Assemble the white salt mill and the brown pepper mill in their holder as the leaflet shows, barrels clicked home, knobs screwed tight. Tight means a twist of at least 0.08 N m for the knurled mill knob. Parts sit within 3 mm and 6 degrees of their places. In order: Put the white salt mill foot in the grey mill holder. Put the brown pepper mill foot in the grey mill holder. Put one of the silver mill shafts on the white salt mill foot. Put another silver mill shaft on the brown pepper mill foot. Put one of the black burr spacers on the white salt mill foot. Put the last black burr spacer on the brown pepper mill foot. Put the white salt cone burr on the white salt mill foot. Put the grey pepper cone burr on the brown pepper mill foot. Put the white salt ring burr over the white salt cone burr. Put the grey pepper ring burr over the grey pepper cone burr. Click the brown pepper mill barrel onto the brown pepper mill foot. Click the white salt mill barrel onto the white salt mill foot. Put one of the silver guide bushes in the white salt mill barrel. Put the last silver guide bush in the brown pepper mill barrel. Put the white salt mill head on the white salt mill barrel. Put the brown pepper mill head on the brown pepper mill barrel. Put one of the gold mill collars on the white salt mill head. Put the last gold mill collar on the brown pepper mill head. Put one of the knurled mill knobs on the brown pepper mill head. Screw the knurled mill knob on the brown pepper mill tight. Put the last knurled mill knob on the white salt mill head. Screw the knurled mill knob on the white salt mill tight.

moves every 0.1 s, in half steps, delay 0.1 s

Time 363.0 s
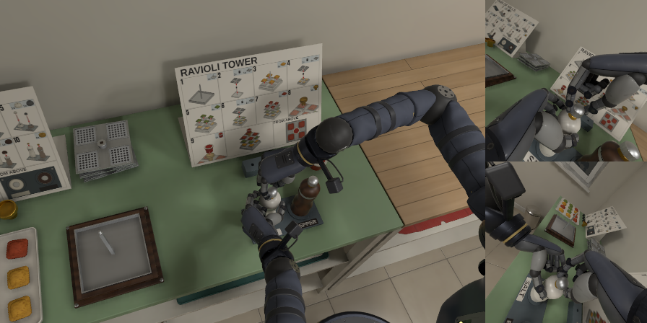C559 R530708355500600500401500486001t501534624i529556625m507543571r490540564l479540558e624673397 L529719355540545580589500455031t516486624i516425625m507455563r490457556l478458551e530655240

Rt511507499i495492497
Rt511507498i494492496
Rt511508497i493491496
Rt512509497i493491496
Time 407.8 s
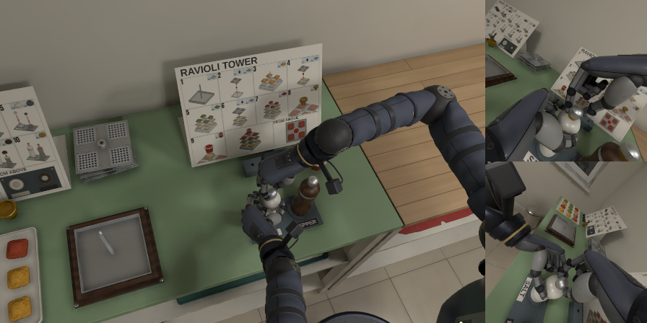C559 R530709355500600500401500486002t503533625i528557626m507543571r490540564l479540558e624673397 L529719355540545580590500456031t514486624i515425625m507455563r490457556l478458551e530654240

Rt511508497i493491495
Rt511509497i493491496
Rt511510497i494490496
Rt511512497i496489496
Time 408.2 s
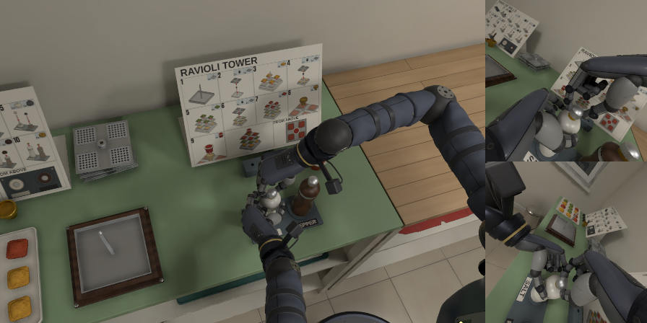C559 R530709355500600500401500486008t509529624i521561625m507543571r490540564l479540558e624673397 L529719355540545580590500456031t514486624i515425625m507455563r490457556l478458551e530654240

Rt509513496i497489496
hold
Rt501498499i498502500
Rt501495500i500505500
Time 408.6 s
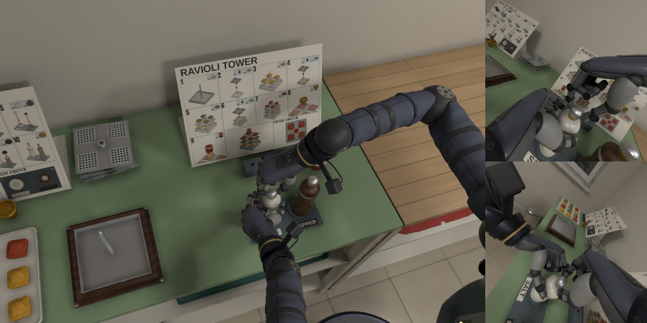C559 R530709355500600500401500486010t515528624i515562625m507543571r490540564l479540558e624673397 L529719355540545580590500456031t514486624i515425625m507455563r490457556l478458551e530654240

Rt499496500i502504500
Rt494498500i507502500
Rt488503500i512497500
Rt486507500i513494500
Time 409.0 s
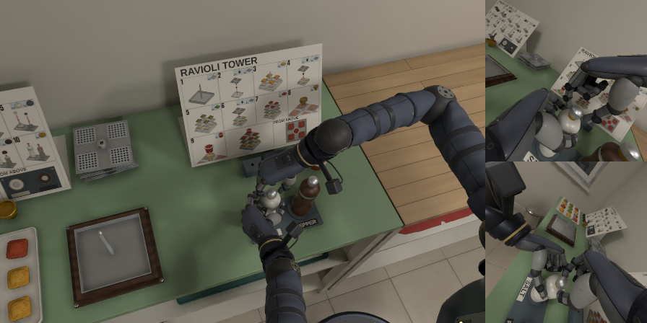C559 R530709355500600500401500486016t511523624i520566625m507543571r490540564l479540558e624673397 L529719355540545580590500456031t514486624i515425625m507455563r490457556l478458551e530654240

Rt490508500i508493500
Rt498509500i501492499
Rt506511499i495489497
Rt510512498i493487496
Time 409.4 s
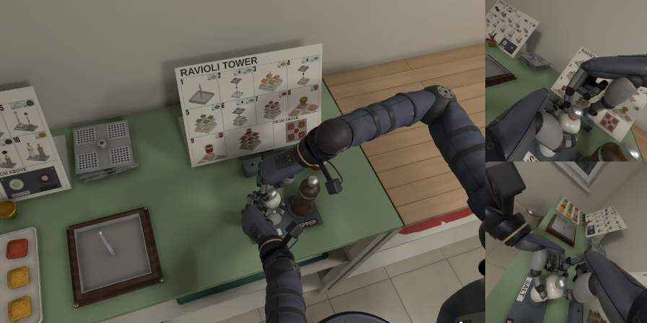C559 R530709355500600500401500486002t500533624i530558625m507543571r490540564l479540558e624673397 L529719355540545580590500456031t514486624i515425625m507455563r490457556l478458551e530654240

Rt510507499i494491497
Rt510506499
Rt510506499i494491496
Rt511507498i494491496
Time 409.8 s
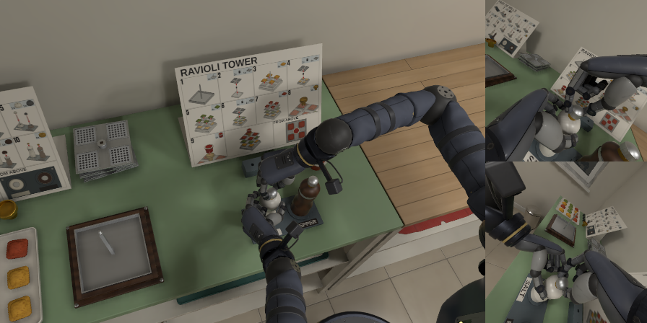C559 R530709355500600500401500486002t503533624i527557625m507543571r490540564l479540558e624673397 L529719355540545580590500456031t514486624i515425625m507455563r490457556l478458551e530654240

Rt512508498i494491496
Rt513509497i495491496
Rt513510497i495490496
Rt513511497i495490496
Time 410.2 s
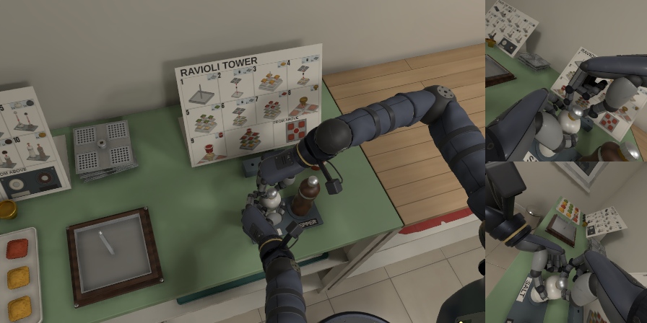C559 R530709355500600499401500485007t506530624i522560625m507543571r490540564l479540558e624673397 L529719355540545580589500455031t514486624i515425625m507455563r490457556l478458551e530654240

Rt513512497
Rt508510498i499490497
Rt505501499i500498499 Li502516498
Rt504494500i500505500
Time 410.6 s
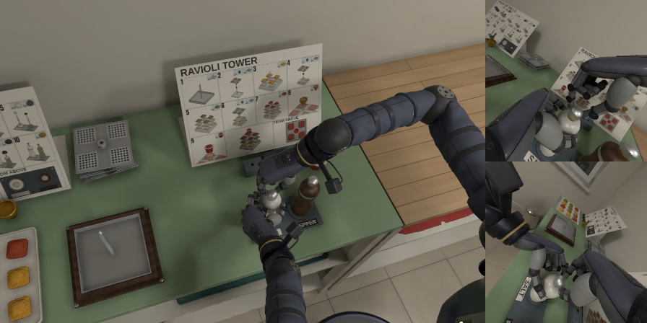C559 R530709356500600500401500486007t512530624i516561625m507543571r490540564l479540558e624673397 L529719354540545580589500455031t514487624i515426625m507455563r490457556l478458551e530654240

Rt504493500i500506500
hold
hold
hold
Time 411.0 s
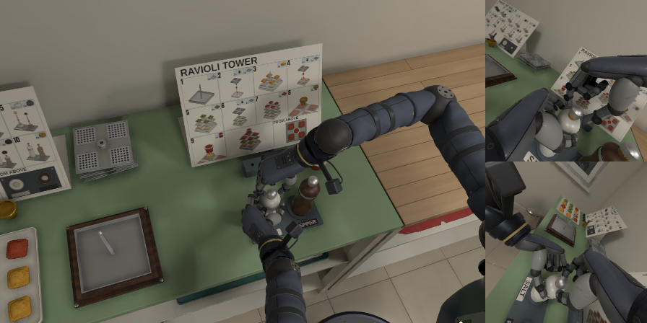C559 R530709355500600500401500486017t515523624i516567625m507543571r490540564l479540558e624673397 L529719355540545580590500456030t514486624i515425626m507455563r490457556l478458551e530654240

hold
Rt500501500i500501500m500500501
Rt499501501i499502501m499500502r500500502l500500501
Rm499500502
R500498500t500497500i500505500m500500502r500500502l500500501
R500492500l500499501
R500484500500498500500t500497500 Lt503482497i501518496
R502476499500494500500
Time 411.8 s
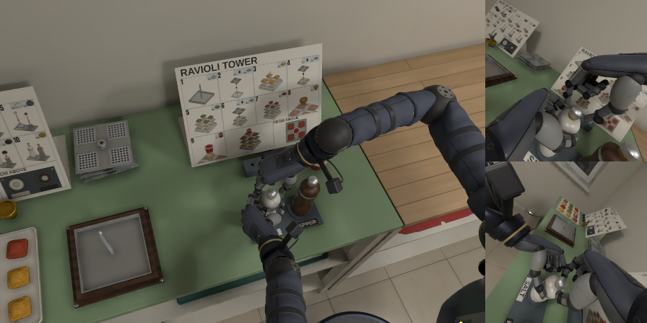C559 R530708355500600500401500486022t515521624i516572625m507543574r490540566l478539559e624673397 L529719355540545580590500456030t514485624i515425626m507455563r490457556l478458551e530654240

R500472497500490500500
R500472497501488502500
R500478497501488502500
R500488500
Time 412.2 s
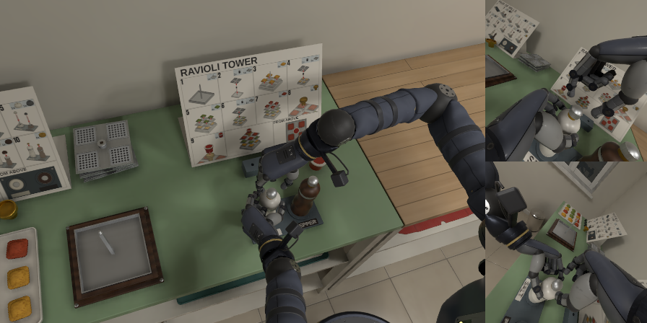C559 R530703355499600500402499478023t515520624i515573625m507543574r490540566l478539559e623671397 L529719355540545580590500456030t515486624i514425626m507455563r490457556l478458551e530654240

R500496500
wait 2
Ri500501500
Rt500496501i500506501m499500506
Rt500486502i503516502m499503523
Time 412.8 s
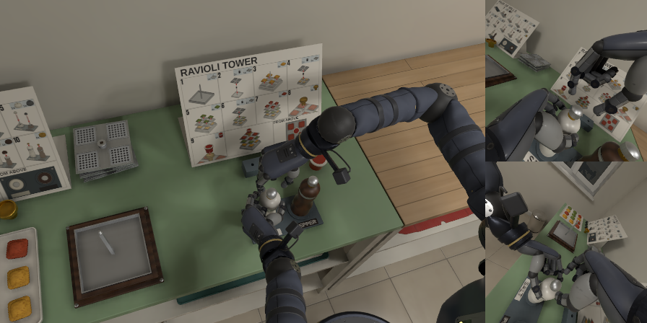C559 R530702355499600500403499477023t515520624i515574625m507543574r490540566l478539559e623671397 L529719355540545580590500456030t515486624i514425626m507455563r490457556l478458551e530654240

Rt500476500i505526500m498532545
Rt500474498i506524498m500557542
Rt500482497i506515497m500557524
Rm502530504 Lt501481497i503517496
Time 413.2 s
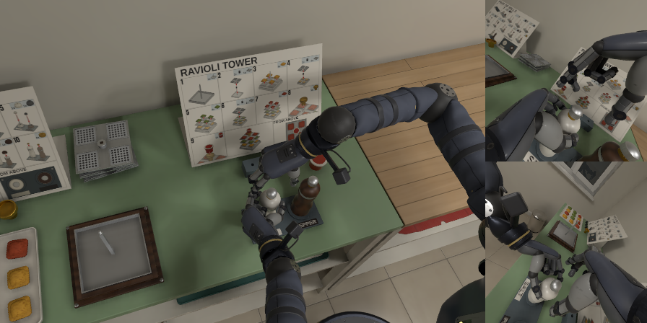C559 R530702355499600500403499477085t515493624i521602625m505585625r490540566l478539559e623671397 L529719355540545580590500456030t515486624i514425626m507455563r490457556l478458551e530654240

Rm501512499
hold
hold
hold
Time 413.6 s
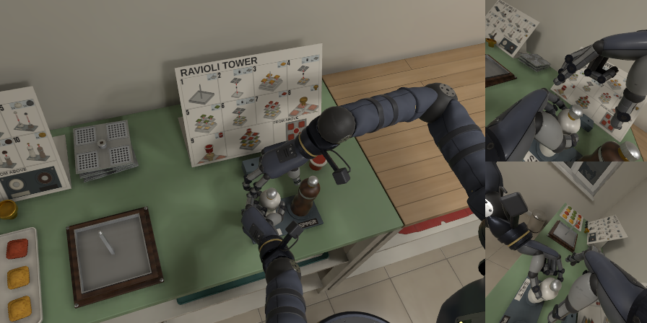C559 R530702355499600500403499477096t515488623i524606624m506606625r490540566l478539559e623671397 L529719355540545580590500456030t515486624i516425626m507455563r490457556l478458551e530654240

hold
Rt500505501i500491501m500493500
Rt500511501i500485501m500487500
Rt500515501i500487500m500487500
Rt500513500i500489500m500487500
Rt500512500i500488500m500488500
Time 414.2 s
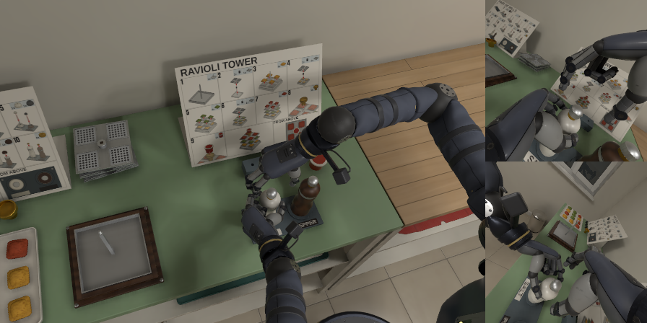C559 R530702355499600500403499477075t515501625i524590625m506593625r490540566l478539559e623671397 L529719355540545580590500456030t515486624i516425625m507455563r490457556l478458551e530654240

Rt500513500i500487500m500488500
Rt500512500i500488500m500488500
Rt500511500i500493500m500488500
Rt500509500i500495500m500495500
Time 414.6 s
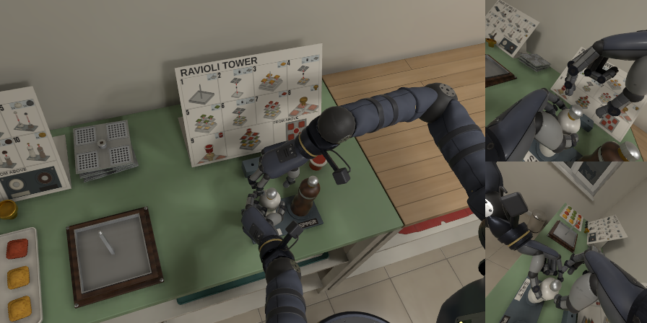C559 R530702355499600500403499477044t515516624i524575625m506577625r490540566l478539559e623671397 L529719355540545580590500456030t515486624i516425625m507455563r490457556l478458551e530654240

Rt500502500i500496500m500496500
Rt500503500m500497500
Rm500498500r500500499
Rt500501500r500501500
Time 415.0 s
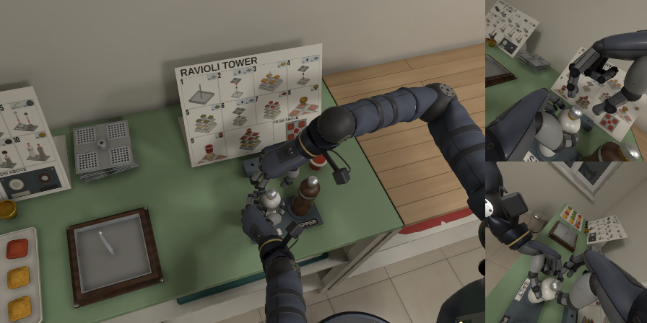C559 R530702355499600500403499477033t515522625i524570625m506571625r490540566l478539559e623671397 L529719355540545580590500456030t515486624i516425625m507455563r490457556l478458551e530654240

Rt500501500m500499500r500501500
R500502500r500500501
R500512500
R500522500
R500526500
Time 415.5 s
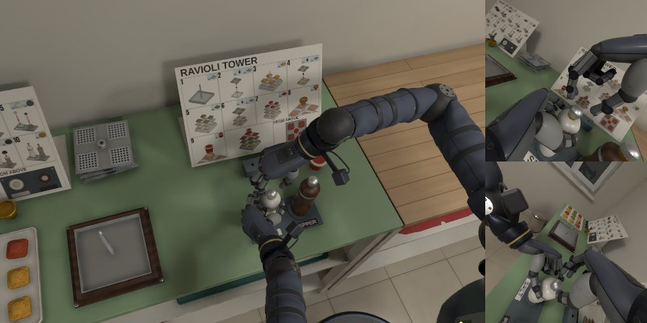C559 R530703355499600500403499477031t515523625i524570625m506570625r490540567l478539559e623671397 L529719355540545580590500456030t515486624i516425625m507455563r490457556l478458551e530654240

R500526500
R502522499
R502514499
R500506500
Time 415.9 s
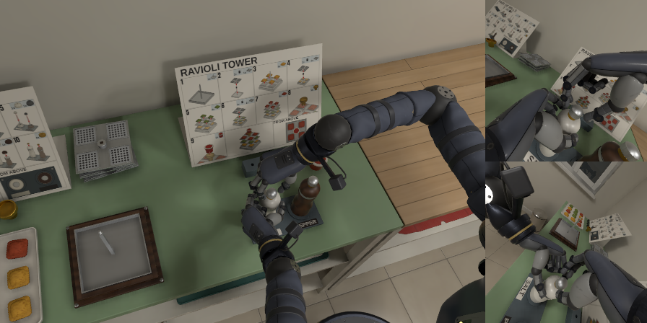C559 R530709355499600500403499477031t515523625i524570625m506570625r490540567l478539559e624673397 L529719355540545580590500456030t515486624i516425625m507455563r490457556l478458551e530654240

hold
hold
R500500500500500497500t500502500i500498500m500499500
Rt500506500i500495500m500496500
R500500497500500500500i500495500
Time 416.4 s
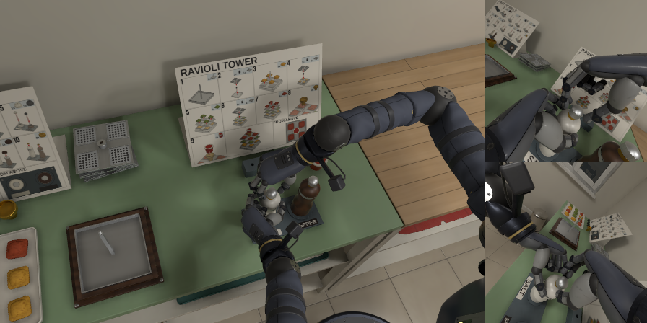C559 R530709355500600500403500477030t515524625i524569625m506569625r490540567l478539559e624674397 L529719355540545580590500456030t515486624i516425625m507455563r490457556l478458551e530654240

Rt500505500i500495500m501496500
R500498500t501500500i500495500m501496500
Rm500496500
Rt501507498i499497499m500499499r500500499
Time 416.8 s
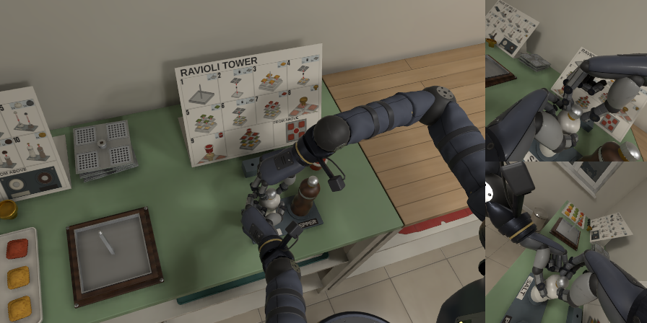C559 R530709355500600500403500477021t515528625i524564626m507564625r490540567l478539559e624674397 L529719355540545580590500456030t515485624i516425625m507455563r490457556l478458551e530654240

Rt501516496i499496498m499497498r500500497l501501498
Rt501517495i499495498m500496498
Rt501516496i499493498m500495498r500500497l501501497
Rt501516495i499491497m500494497r500500497
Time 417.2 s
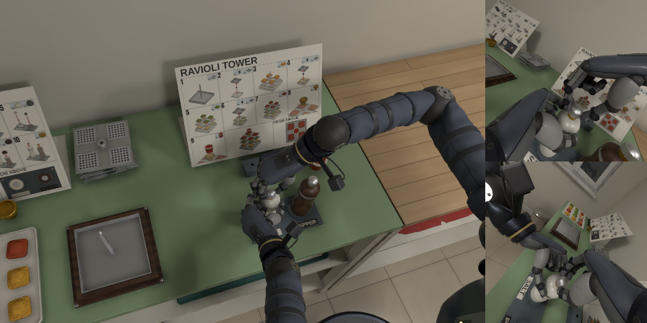C559 R530709355500600500403500477018t515530624i524563625m506563624r490540564l479540558e624674397 L529719355540545580590500456030t515485624i516425625m507455563r490457556l478458551e530654240

Rr500500497l500500498 Lt503482497
Rm499494498r500500497l500500498
R500498500500512500500t502516495i498492498r500500497l500500498
R500498500500526500500
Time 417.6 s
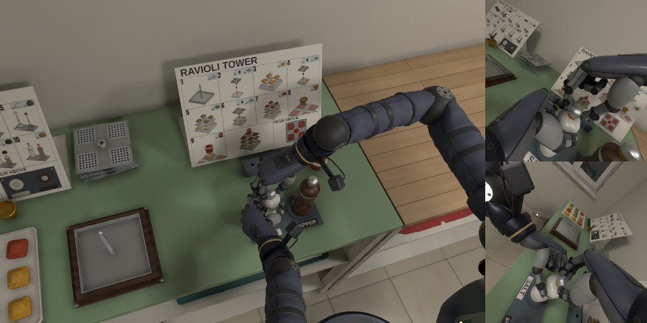C559 R530709355500600500403500477017t514530624i524562625m506563624r490540561l479540555e624674397 L529719355540545580590500456030t515485624i516425625m507455563r490457556l478458551e530654240

R500498497500534500500m500494498r500501497l500501498
R500500497500538500500
R499500498500538500500l500501498
R500500500500536500500t503519494i498490497m500493497r499501499
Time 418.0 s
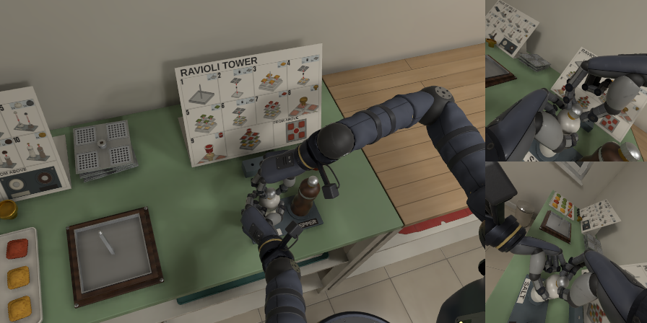C559 R530709355500600500400500500017t514530624i524563625m506563624r490541558l479541552e622674397 L529719355540545580590500456030t515485624i516424625m507455563r490457556l478458551e530654240

R500500500501536502500t505522492i498490496m500491496l500501499e485492497
R500498500503538500500t506523492i498489496m500490496r500501499
R500498500502536499500t508523492r500502499
R500500500500530500500
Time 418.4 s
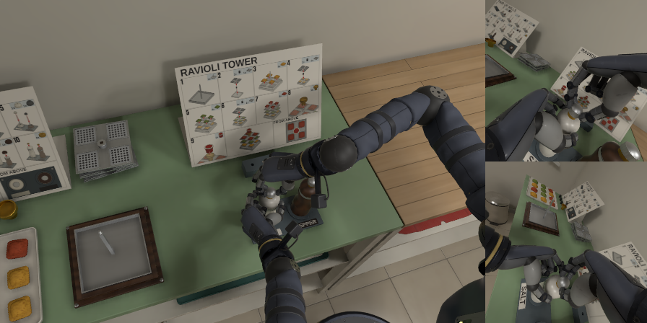C559 R530709355500600500404499527016t510531624i524561625m506563624r490542556l478542551e619673396 L529719355540545580589500455030t515484624i516424626m507455563r490457556l478458551e530654240

R500498500500520500500t510523492
hold
hold
Rt510521493i498491497m499491496
